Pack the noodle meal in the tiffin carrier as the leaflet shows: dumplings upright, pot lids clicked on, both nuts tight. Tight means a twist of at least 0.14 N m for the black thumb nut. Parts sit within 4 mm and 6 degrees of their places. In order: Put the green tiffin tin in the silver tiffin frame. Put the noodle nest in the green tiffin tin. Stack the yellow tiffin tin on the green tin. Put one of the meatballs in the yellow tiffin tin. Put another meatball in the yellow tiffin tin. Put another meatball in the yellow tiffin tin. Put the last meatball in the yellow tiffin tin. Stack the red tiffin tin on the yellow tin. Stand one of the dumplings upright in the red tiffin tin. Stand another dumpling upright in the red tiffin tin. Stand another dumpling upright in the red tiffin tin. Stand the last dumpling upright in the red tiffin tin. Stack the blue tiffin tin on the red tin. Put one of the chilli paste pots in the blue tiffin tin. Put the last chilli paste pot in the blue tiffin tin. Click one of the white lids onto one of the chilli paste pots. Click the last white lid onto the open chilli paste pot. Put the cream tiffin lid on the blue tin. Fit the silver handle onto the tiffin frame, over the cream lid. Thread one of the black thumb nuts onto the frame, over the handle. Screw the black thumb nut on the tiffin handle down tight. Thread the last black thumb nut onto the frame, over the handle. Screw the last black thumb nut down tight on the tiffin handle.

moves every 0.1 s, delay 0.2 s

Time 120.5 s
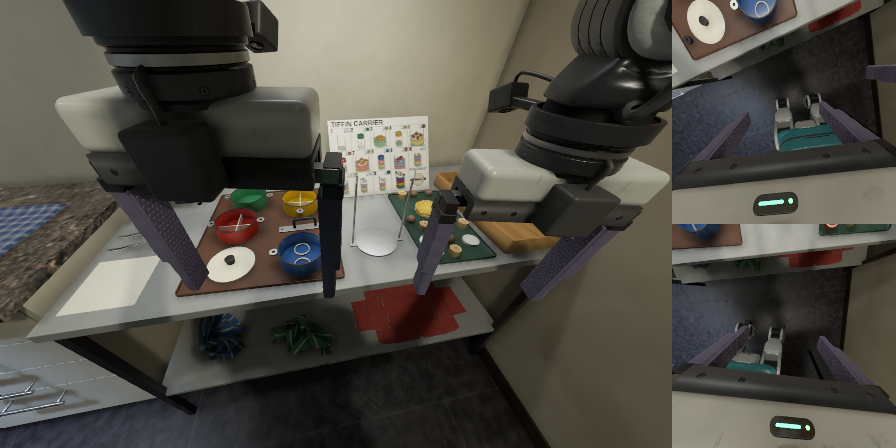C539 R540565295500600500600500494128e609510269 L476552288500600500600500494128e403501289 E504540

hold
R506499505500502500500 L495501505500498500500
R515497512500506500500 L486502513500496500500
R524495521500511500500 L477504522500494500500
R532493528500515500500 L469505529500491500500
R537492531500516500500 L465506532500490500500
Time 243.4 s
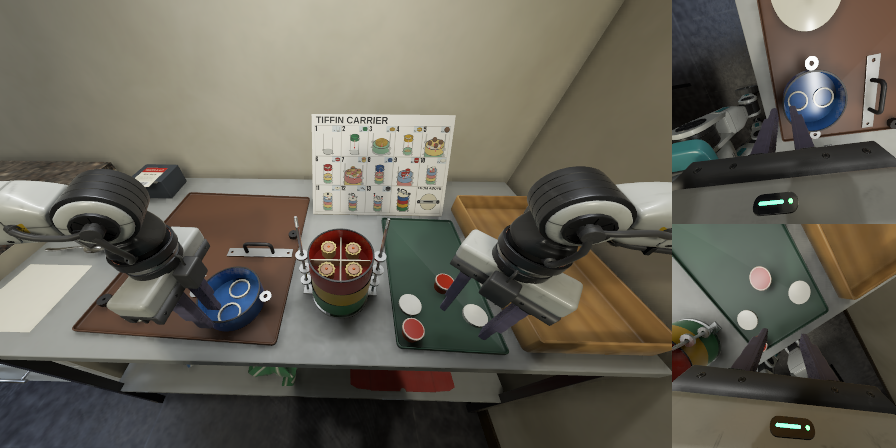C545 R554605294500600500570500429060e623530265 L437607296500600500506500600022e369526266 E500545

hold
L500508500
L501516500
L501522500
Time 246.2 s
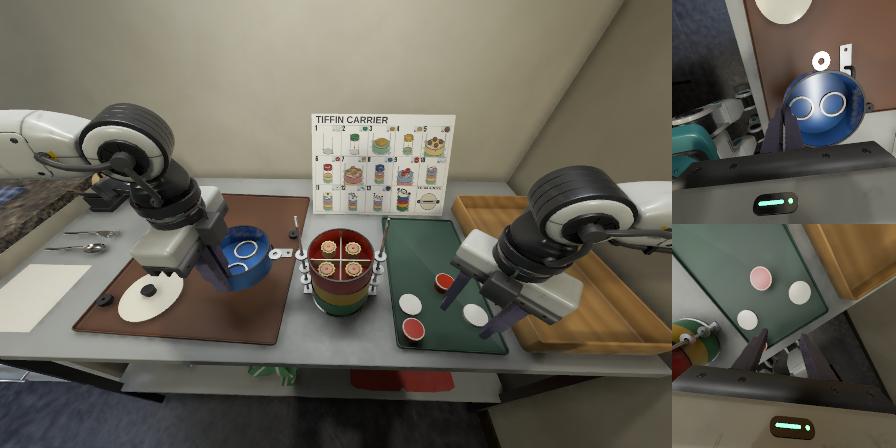C545 R554605294500600500571500429060e623530265 L447593307500600499506501600005e379517276 E500545

L532475534e535488521
L532475534e537489519
L532475534
L532475534
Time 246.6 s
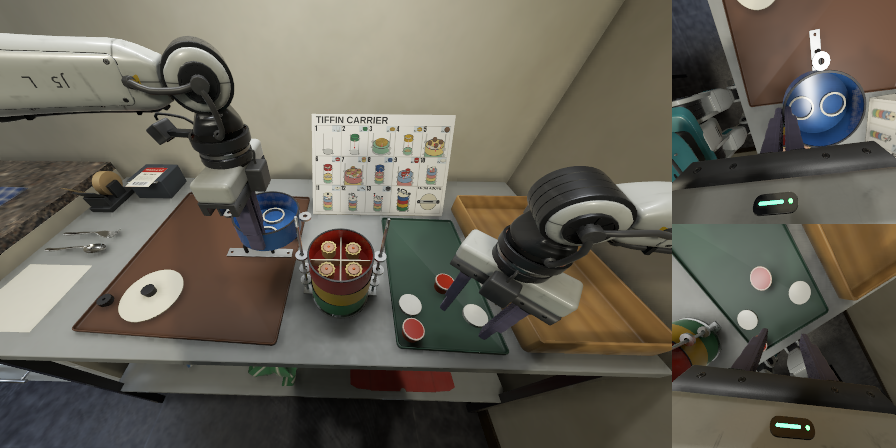C545 R554605294500600500571500429060e623530265 L462582322500600499505501600005e395511287 E500545

L532475534501499500500
L532475533
L534473527
L534471517
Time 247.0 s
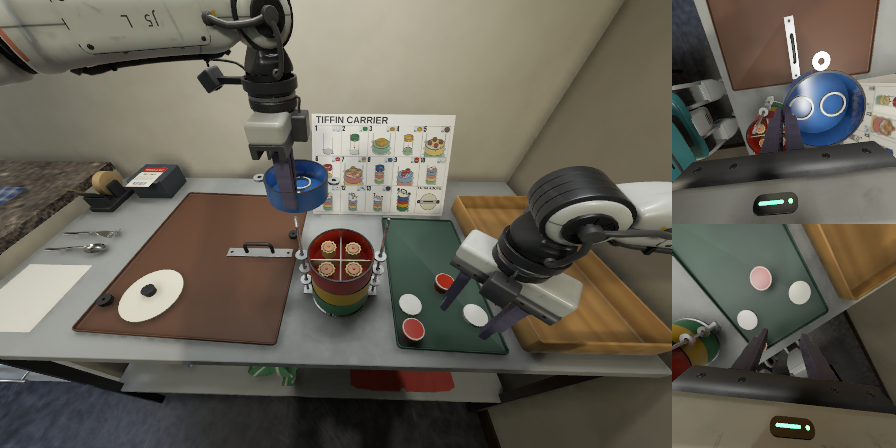C545 R554605294500600500571500429060e623530265 L476571337500600498505502600005e415507295 E500545

L528472493502499500500
L521475469
L512480455
L508485450e483481487
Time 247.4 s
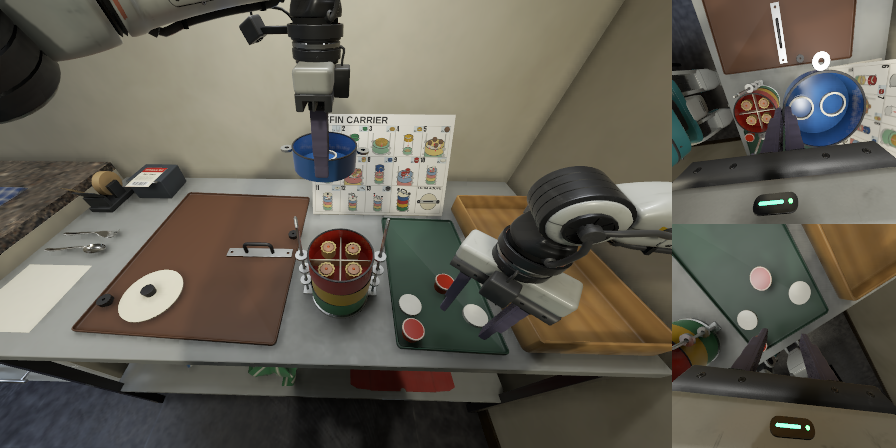C545 R554605294500600500571500429060e622530265 L490559342500600499504501600005e433504296 E500545

L506489449500499499500e484482487
L506494450e487486489
L505509454e489493494
L504524462e492500499
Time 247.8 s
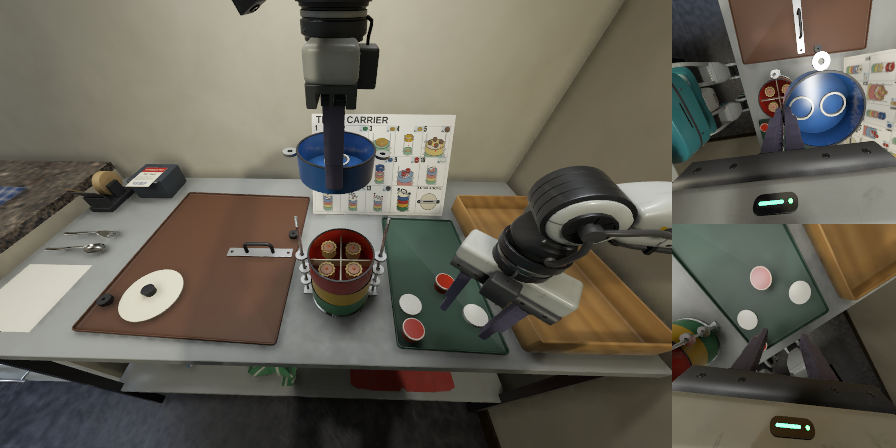C545 R554605294500600500571500429060e623530265 L495552321500600501503499600005e427496291 E500545

L503529476e495505503
L501528490499499500500e497508505
L500521497
L500513500
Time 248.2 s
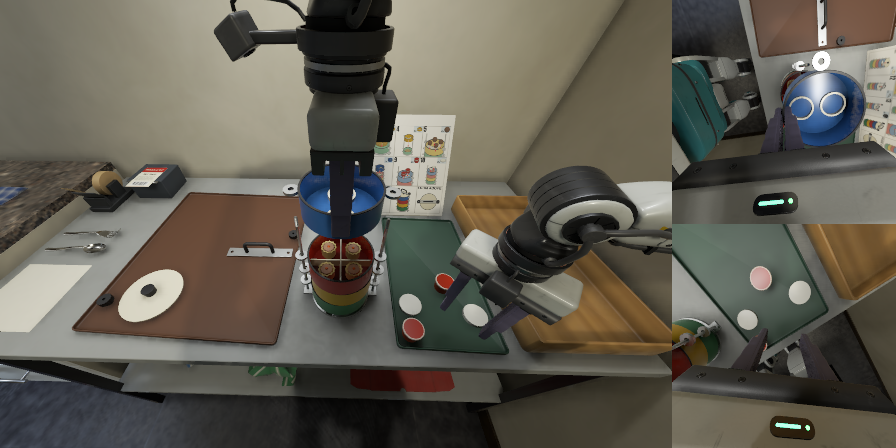C545 R554605294500600500571500429060e623530265 L497560305500600501503499600005e424495290 E500545

L500506500
L500502500
hold
hold
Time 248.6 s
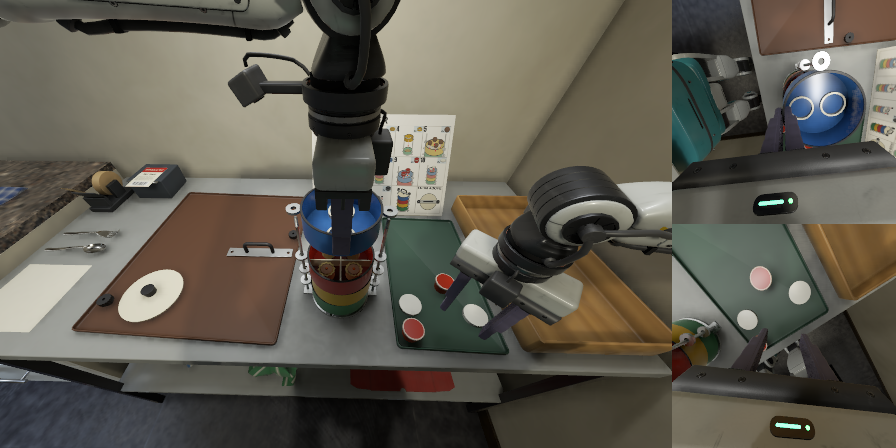C545 R554605294500600500571500429060e623530265 L497567304500600500502500600005e423497292 E500545

hold
L500501500
L501504500501499500500
L501506500
L501506499
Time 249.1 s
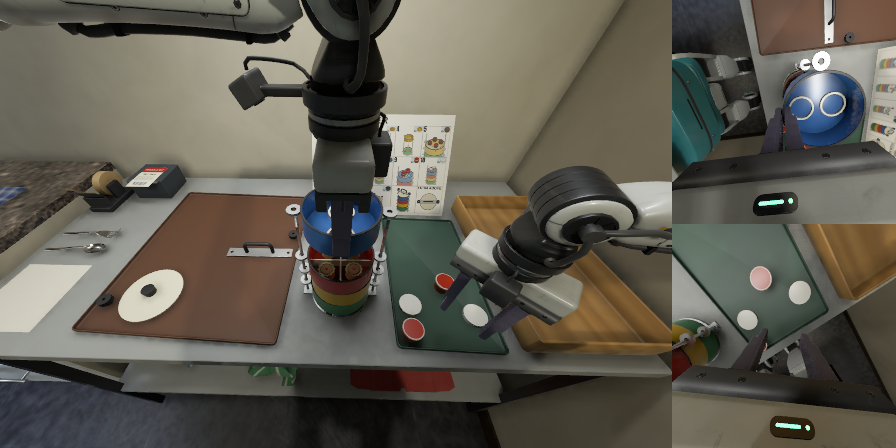C545 R554605294500600500571500429060e623530265 L497567304500600500502500600005e423497292 E500545

L501507499500499499500
L500507500
L499505501
L500504500
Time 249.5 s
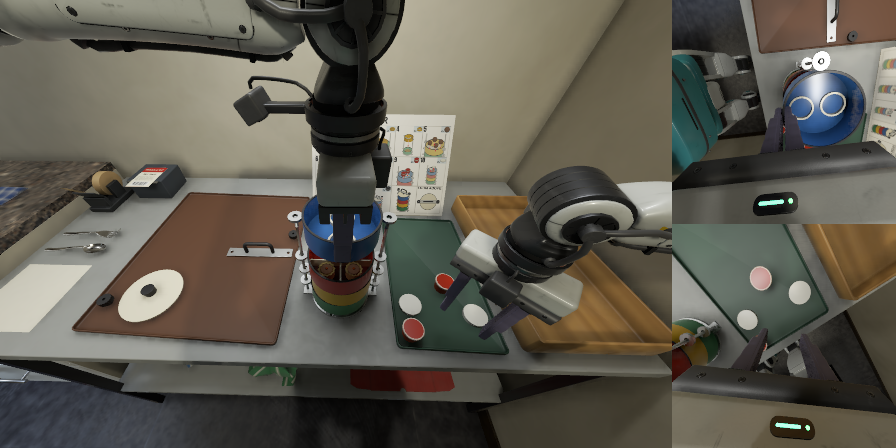C545 R554605294500600500571500429060e623530265 L498571304501600500501500600005e423498292 E500545

hold
hold
hold
L500520500
L500537500
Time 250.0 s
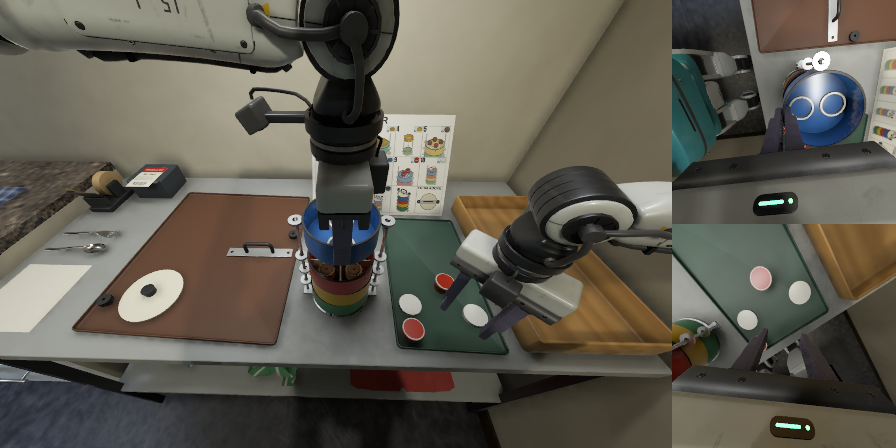C545 R554605294500600500571500429060e623530265 L498572304501600500501500600005e423499293 E500545

L500531500
L500515500501500500500
L500505500
hold
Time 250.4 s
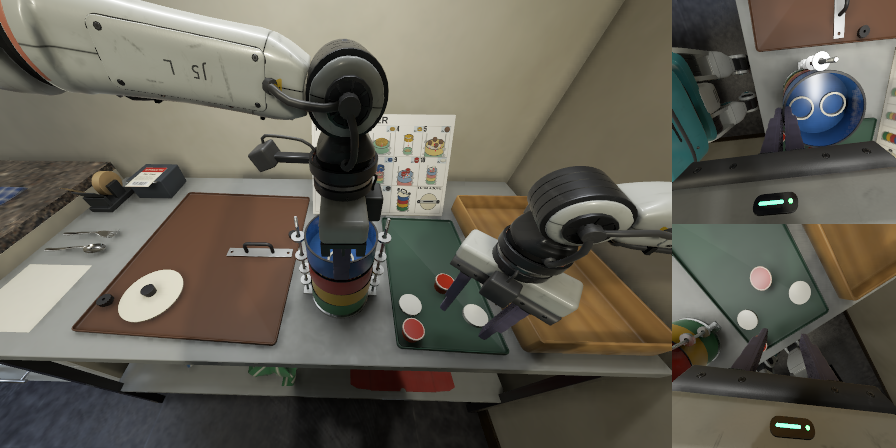C545 R554605294500600500571500429060e623530265 L498583304501600500501500600005e424504295 E500545

hold
L500500500500500500513
hold
hold
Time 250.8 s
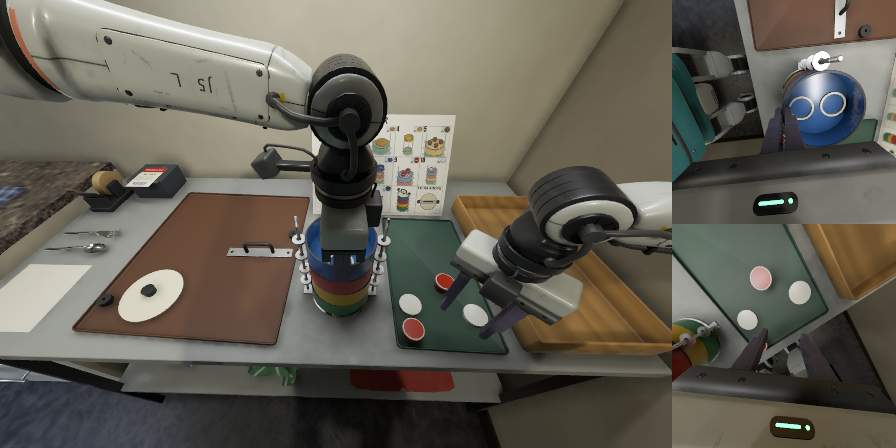C545 R554605294500600500571500429060e623530265 L498585304500600500501500600005e424504296 E500545

hold
L500499500
L500492501
L500483500e499490495
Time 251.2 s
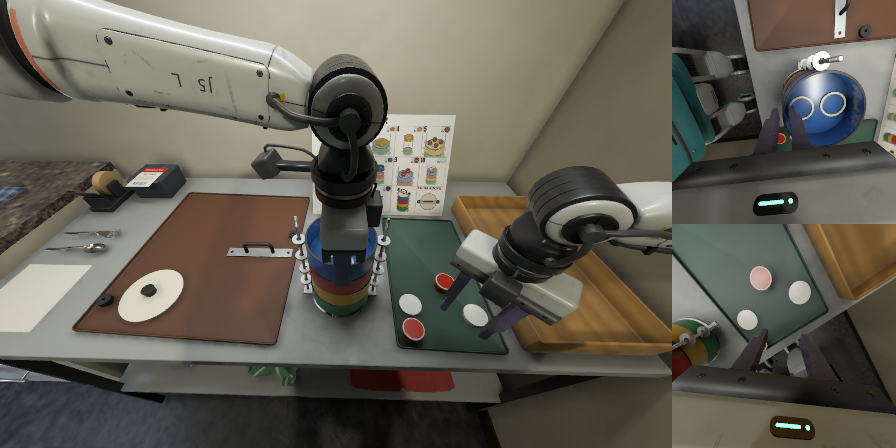C545 R554605294500600500571500429060e623530265 L498585304500600501501499600018e424504296 E500545

L500476500e499488493
L500475500e499490494
L500484500e500494497
Le500498499
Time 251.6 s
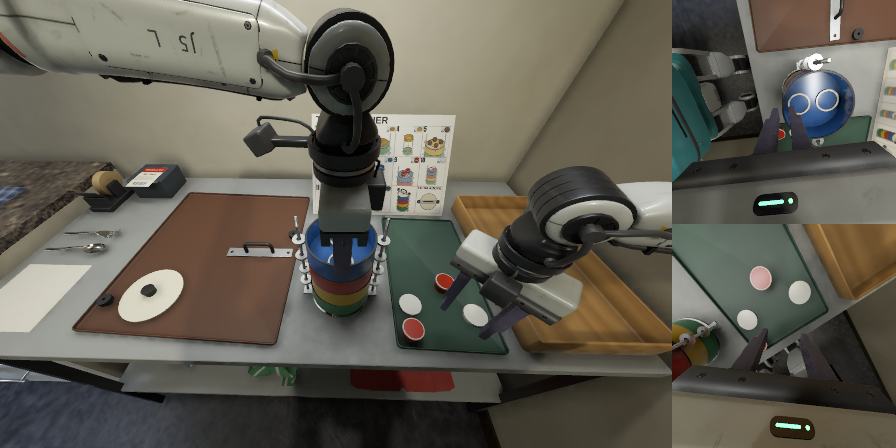C545 R554605294500600500571500429060e623530265 L498577304501600501501499600018e424501294 E500545

hold
hold
R484506501500498500500 L488496501500500500524
R468513501500495500500 L475492503
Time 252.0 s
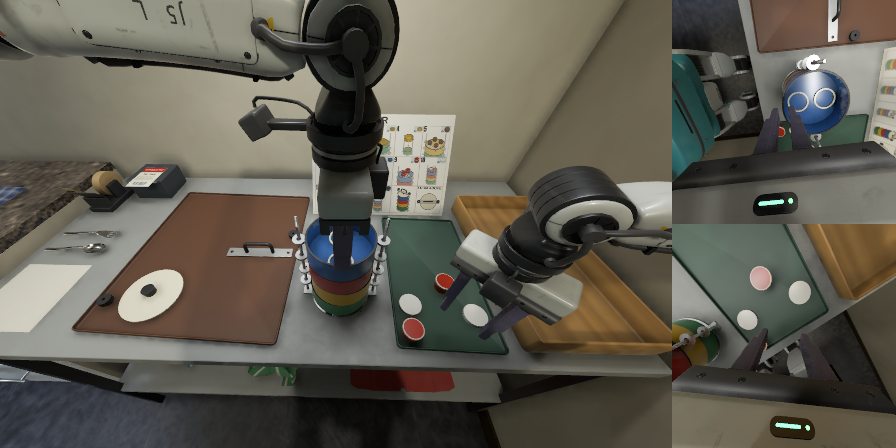C545 R554605294500600500571500429060e623530265 L498574304501600501501499600018e423500293 E500545

R462515501500494500500 L461491506
R464513501500495500500e471499534 L452493507499501500500
R475509501500496500500 L449499507
R486505500 L449506506e457510483
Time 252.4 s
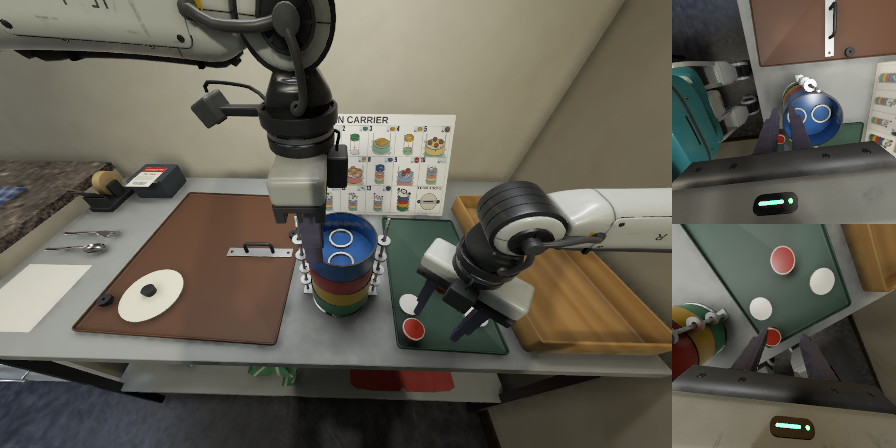C545 R541610294500600500575500434060e615530277 L485571306501600501501499600024e414500290 E500545

R494503500500499501500 L451514505500501501500e460512482
R498501500 L452519505
L453522505
L453524505
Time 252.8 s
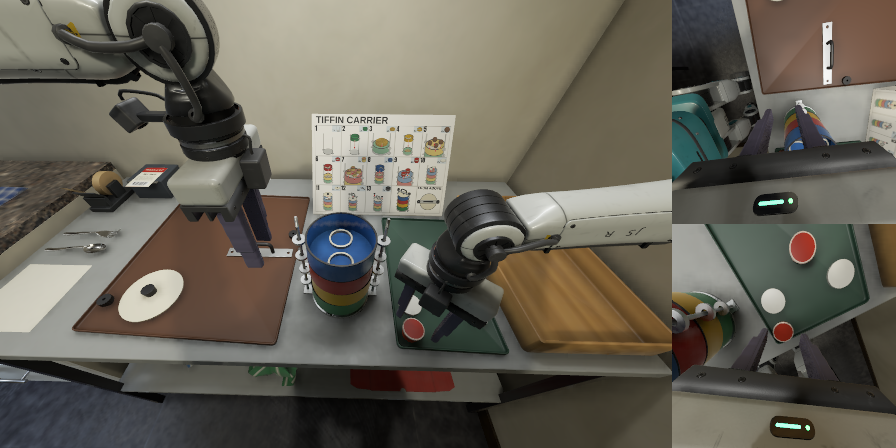C545 R535613294500600500577500437060e607530284 L462575309501600500503500600042e393505283 E500545

L453524505
R500500500 L454524505500501501500e472518475
L454523505
L454523505
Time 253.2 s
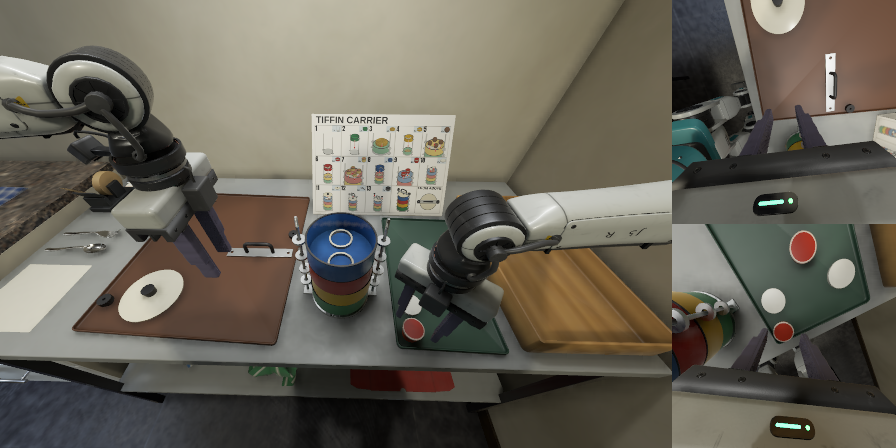C545 R535613294500600500577500437060e608530284 L441586311501600500503500600042e378515274 E500545

L453524505
L453524505500501501500
L454523504
L454523505
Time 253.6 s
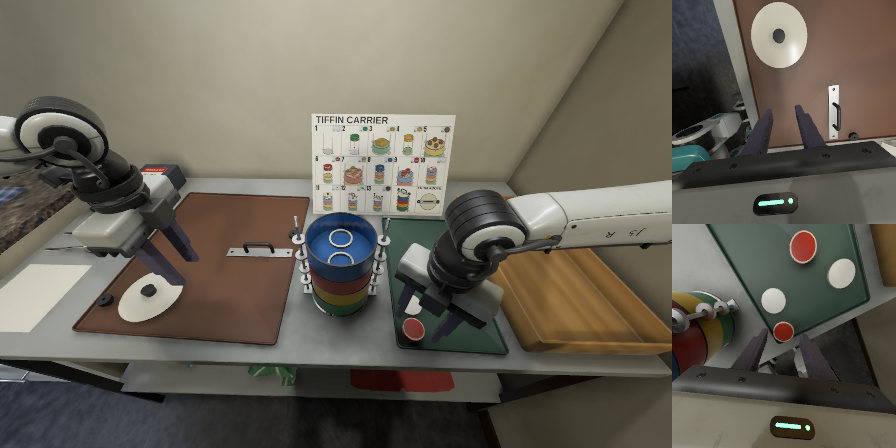C545 R535613294500600500577500437060e608530284 L420596313501600500504500600042e367524262 E500545

L454524505
L455523505
L462519504500501500500
L472514503e498503493
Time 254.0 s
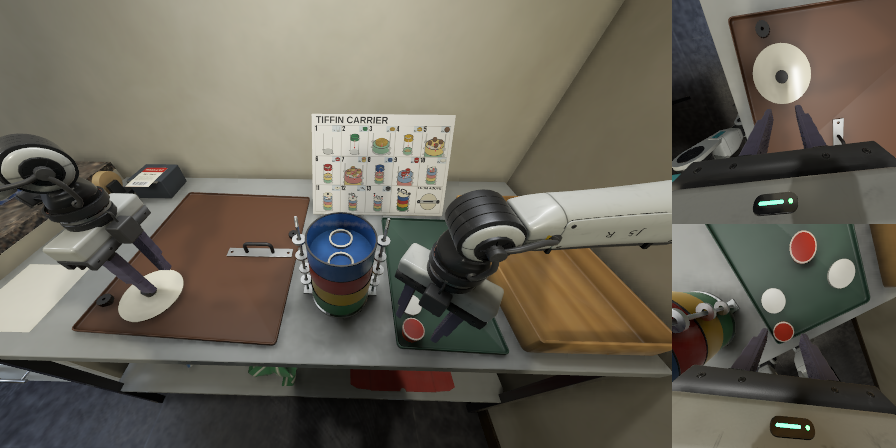C545 R535613294500600500577500437060e608530284 L400607316501600500505500600042e362532252 E500545

L481509502e499499496
L488505502
L494503501
L498502500
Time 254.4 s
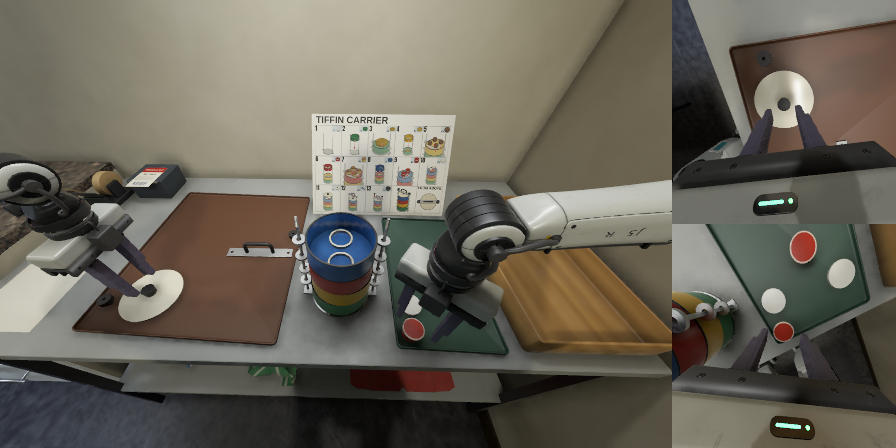C545 R535613294500600500577500437060e608530284 L388613317501600500506500600042e360534248 E500545

hold
hold
R500510500
R499520500
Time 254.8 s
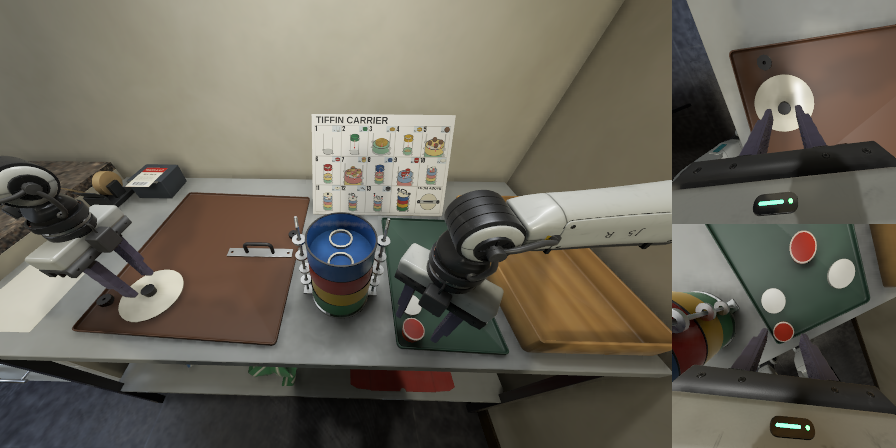C545 R535613294500600500577500437060e608530284 L387613317501600500506500600042e360534248 E500545

R499522500
R500519500
R500511500
hold
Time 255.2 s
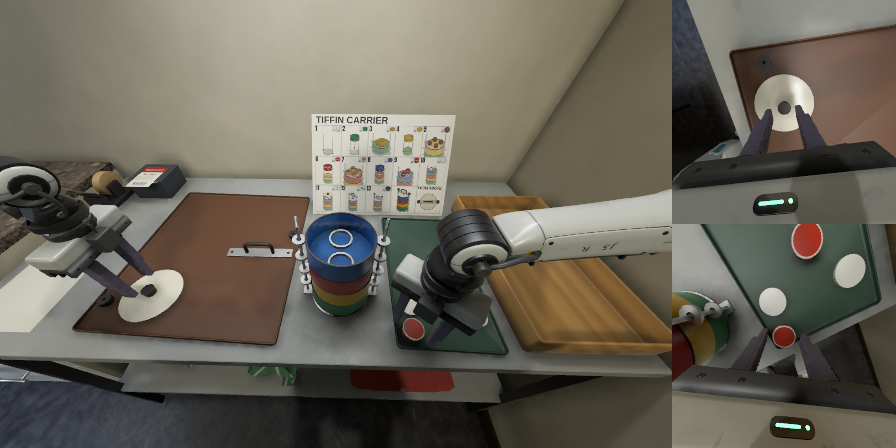C545 R535621294500600499577499437060e607534285 L387613317501600500506500600042e360534247 E500545

hold
R500500500500500500480
hold
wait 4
R500498500
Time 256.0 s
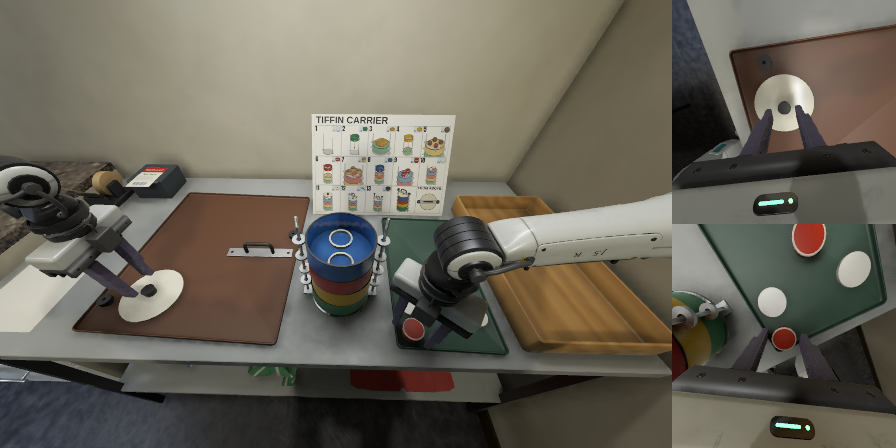C545 R535622294500600500577500437049e606535285 L387613317501600500506500600042e360534248 E500545

R500487500500499500500
R499473501500498500500
R494460502500495500500
R489452503500491500500e492473502
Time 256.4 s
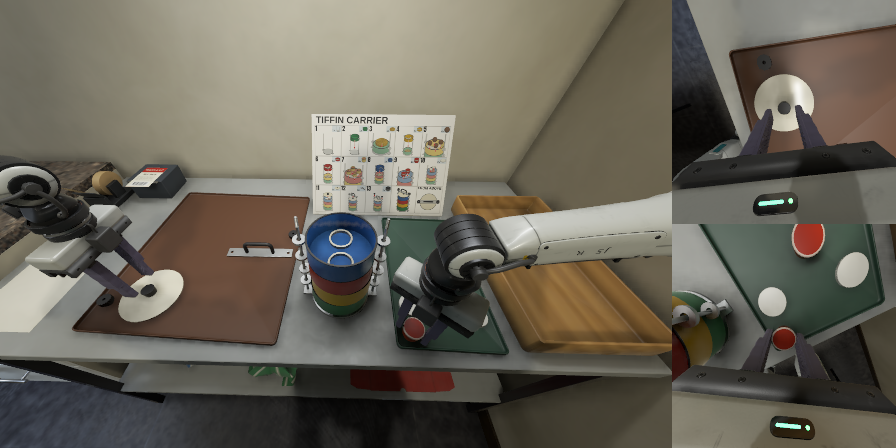C545 R535620294500600500578500437043e607534285 L387613317501600500506500600042e360534247 E500545

R484449504500491500500e487469504
R481449505500492500500
R479450505500492500500
R478451507499492500500
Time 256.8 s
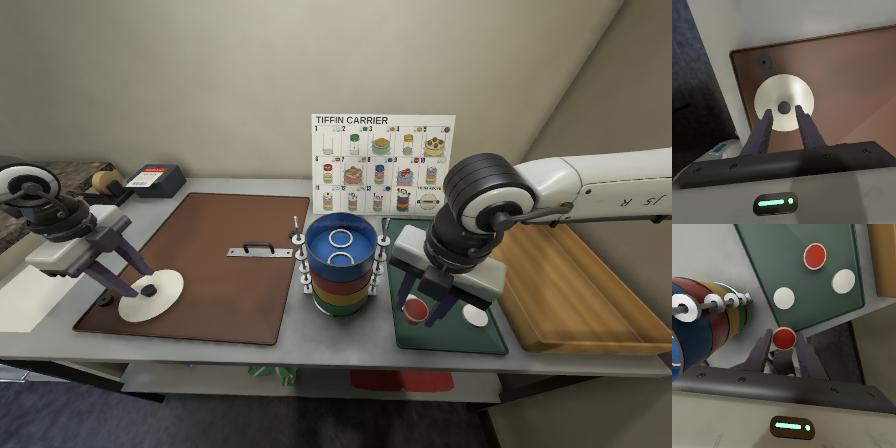C545 R530600296500600500584500446043e604523285 L387613317501600500506500600042e360534248 E500545

R476454512499491500500
R473459519500490500500
R470469528500490500500
R469480537500490500500e463491513
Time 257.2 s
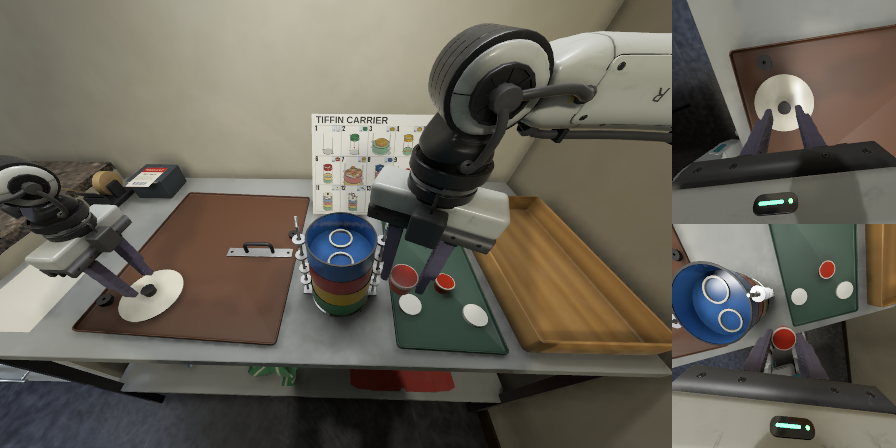C545 R520578300500600500590500457043e595513289 L387613317501600500506500600042e360534248 E500545

R469491543501490500500
R470498544501491500500
R476505537501493500500
R483509527501495500500
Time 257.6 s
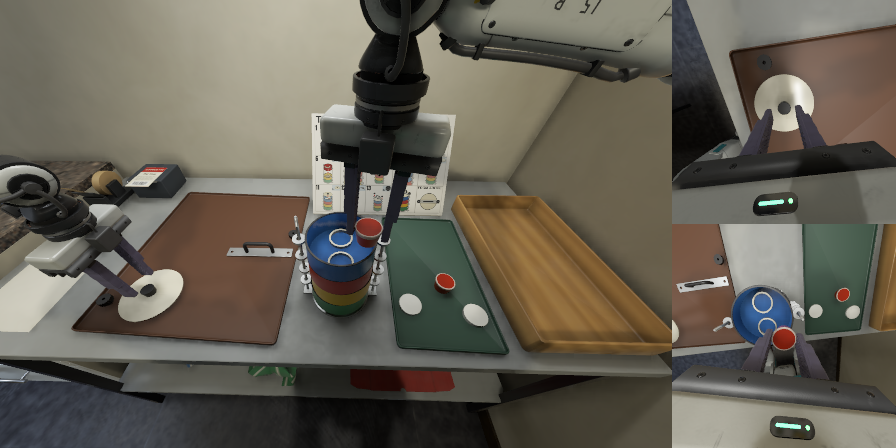C545 R507567315500600499596499472043e578509295 L387613317501600500506500600042e360534247 E500545

R491510516
R497510508
R500507503501500501500
R500504501
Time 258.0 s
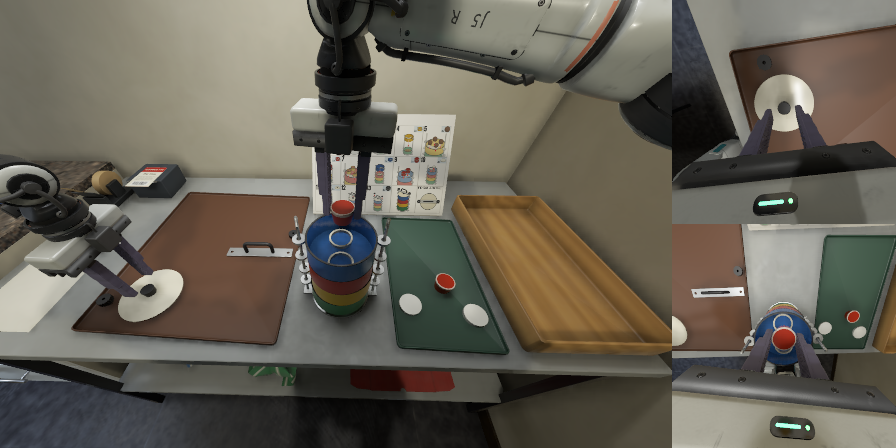C545 R498570327501600499598499480043e567512299 L387613317501600500506500600042e360534247 E500545

R500501501501500500500
R500500500
hold
hold
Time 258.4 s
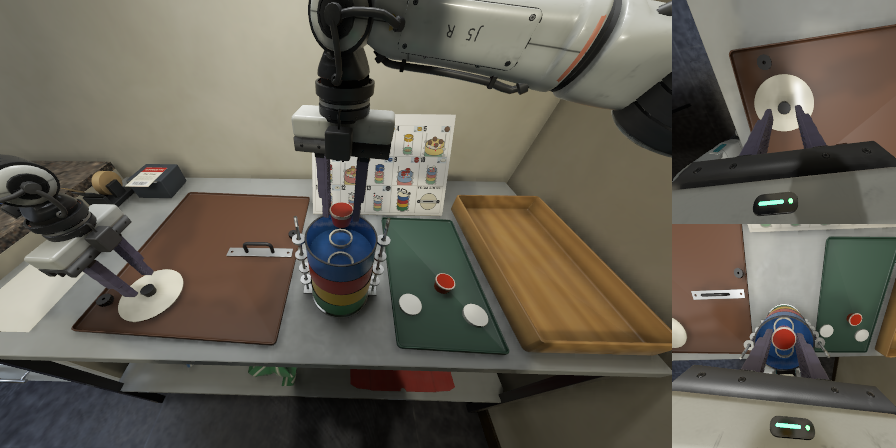C545 R498572328500600500598500480043e567513299 L387613317501600500506500600042e360534247 E500545

hold
R500509500
R500518499
R500526499
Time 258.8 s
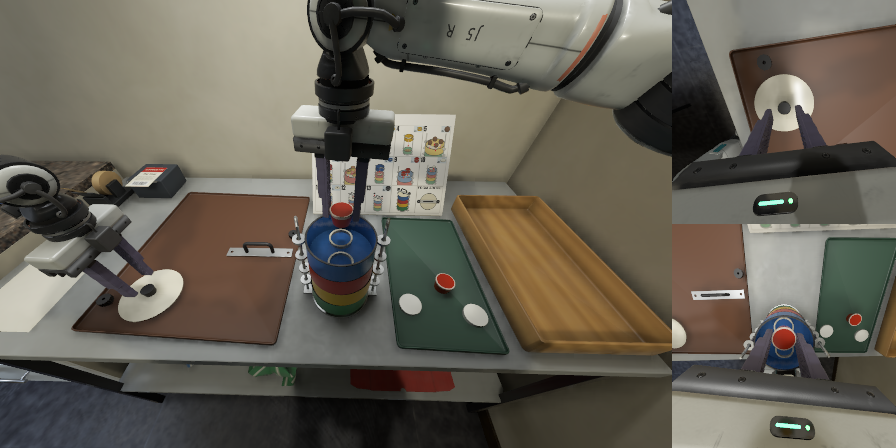C545 R498572328500600500598500480043e567513299 L387613317501600500505500600042e360534247 E500545

R500528500
R500520500
R500510500
R500504500
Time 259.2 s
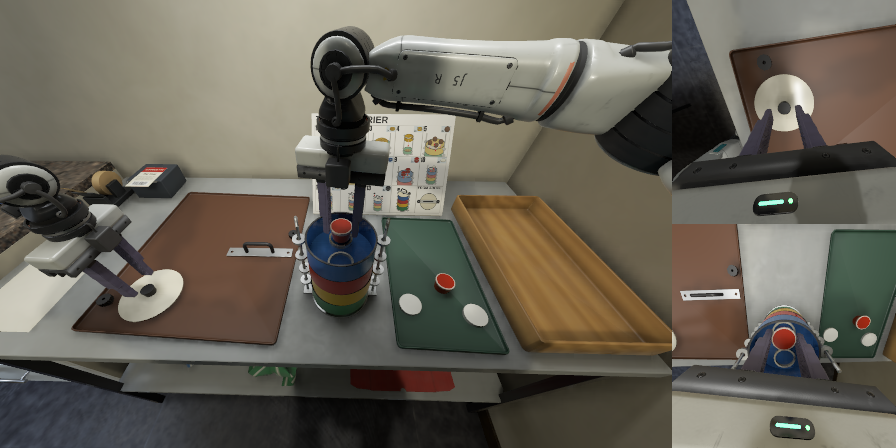C545 R498583327500600500598500480043e568518300 L387613317501600500506500600042e360534247 E500545

hold
hold
R500501500500500500505
hold
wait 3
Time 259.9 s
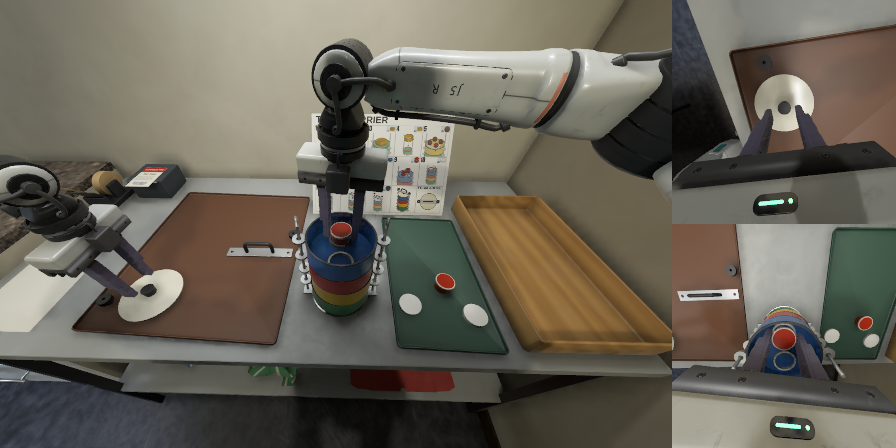C545 R498585327500600500598500480043e568519301 L387613317501600500506500600042e360534248 E500545

hold
R500491499
R500476500e499486496
R500471500e498484496
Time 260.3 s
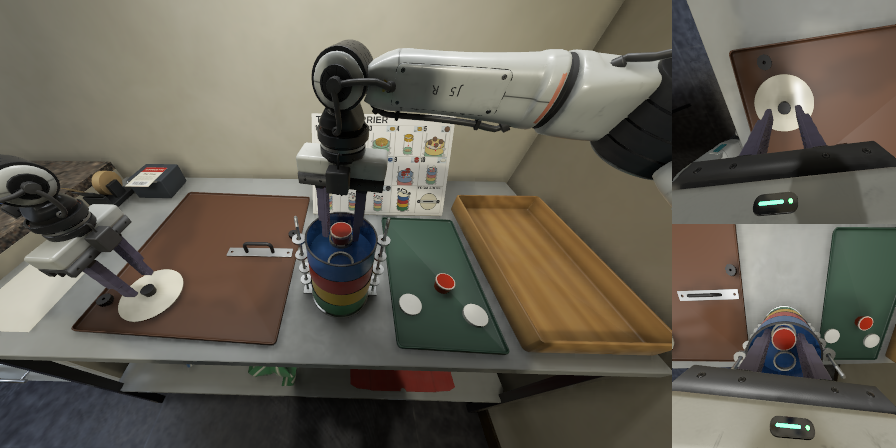C545 R498585327500600500598500480048e568519301 L387613317501600500506500600042e360534247 E500545

R499480499e498490497
R499491500
R500497501
hold
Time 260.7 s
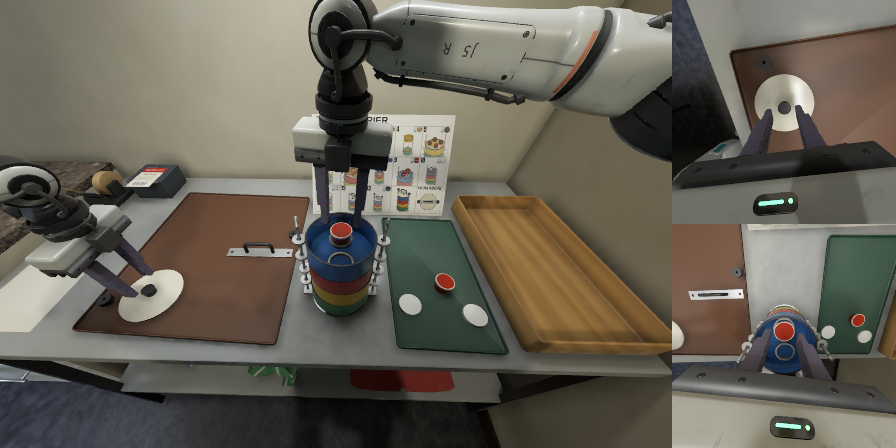C545 R498575327500600500598500480048e568514300 L387613317501600500506500600042e360534248 E500545

hold
R500500500
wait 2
R510496506500500500512
R522493512
R533491517500499500500
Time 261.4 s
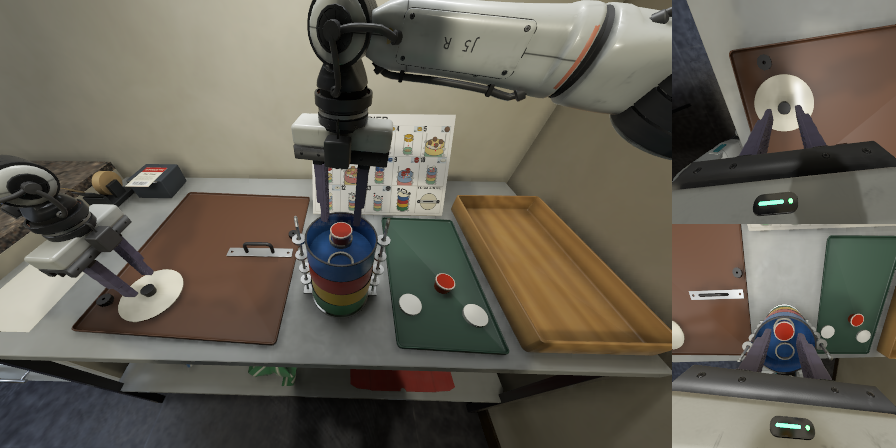C545 R498574327500600500598500480048e567513299 L387613317501600500506500600042e360534247 E500545

R542493519
R546503514
R546514506500499500500
R542524497
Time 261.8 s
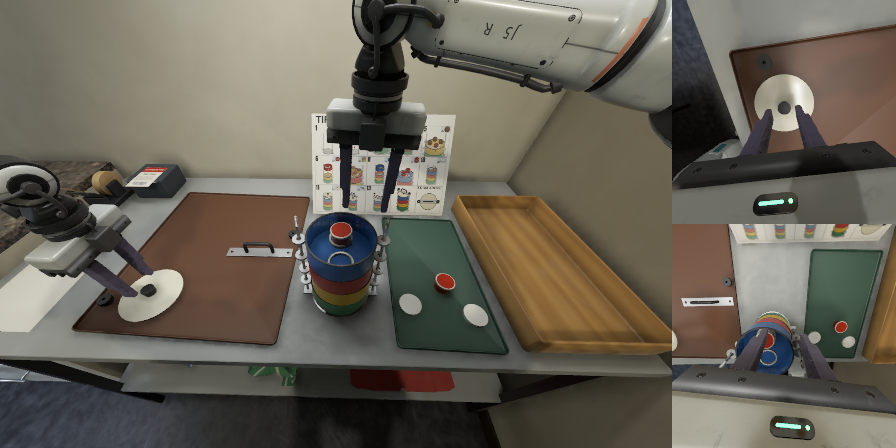C545 R512571334500600500598500481060e577514297 L387613317501600500506500600042e360534247 E500545

R537531491e536513486
R534534488
R533535486
R533536486499499500500
